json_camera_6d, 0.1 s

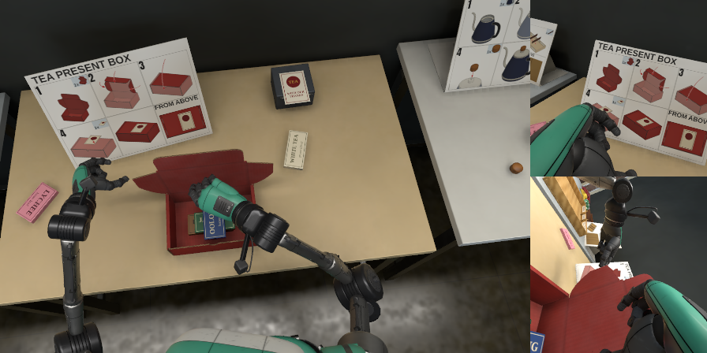R -133 37 958, -24 -28 93, -89 -33 -32, 38, tips 15 10 124, 15 83 125, 6 44 74, -10 40 66, -22 39 59. L -376 -14 1006, 47 -21 85, 73 63 -25, 33, tips 15 -13 125, 15 -80 125, 6 -43 74, -10 -40 66, -21 -39 60. Base. Camera 1898, 0 -39 -92
{"right": {"position": [-0.133, 0.037, 0.958], "rotation": [-0.394, 0.902, 0.175, -0.889, -0.325, -0.324], "gripper": 0.038, "thumb": [0.015, 0.010, 0.124], "index": [0.015, 0.083, 0.125], "middle": [0.006, 0.044, 0.074], "ring": [-0.010, 0.040, 0.066], "little": [-0.022, 0.039, 0.059]}, "left": {"position": [-0.376, -0.014, 1.006], "rotation": [0.487, -0.744, -0.458, 0.733, 0.633, -0.249], "gripper": 0.033, "thumb": [0.015, -0.013, 0.125], "index": [0.015, -0.080, 0.125], "middle": [0.006, -0.043, 0.074], "ring": [-0.010, -0.040, 0.066], "little": [-0.021, -0.039, 0.060]}, "base": [0.000, 0.000, 0.000]}

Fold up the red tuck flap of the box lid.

{"right": {"position": [-0.130, 0.025, 0.939], "rotation": [-0.529, 0.833, 0.160, -0.805, -0.434, -0.404], "gripper": 0.027, "thumb": [0.015, 0.020, 0.123], "index": [0.016, 0.074, 0.124], "middle": [0.006, 0.044, 0.072], "ring": [-0.010, 0.041, 0.064], "little": [-0.021, 0.040, 0.057]}, "left": {"position": [-0.376, -0.014, 1.006], "rotation": [0.487, -0.744, -0.458, 0.733, 0.633, -0.248], "gripper": 0.034, "thumb": [0.015, -0.013, 0.125], "index": [0.015, -0.079, 0.125], "middle": [0.006, -0.043, 0.075], "ring": [-0.010, -0.040, 0.066], "little": [-0.021, -0.039, 0.060]}, "base": [0.000, 0.000, 0.000]}
